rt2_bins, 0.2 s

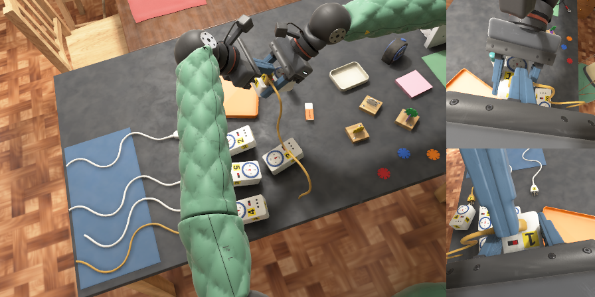R 916 -82 207, 43 65 -63, 86 -51 6, 55. L 901 -90 265, -36 -67 -65, -86 51 -5, 0. Camera 589 375 928, 35 -31 -88, -78 -62 -9

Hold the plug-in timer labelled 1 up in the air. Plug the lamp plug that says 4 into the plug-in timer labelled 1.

0 128 128 128 128 128 128 158 127 128 128 128 128 128 255
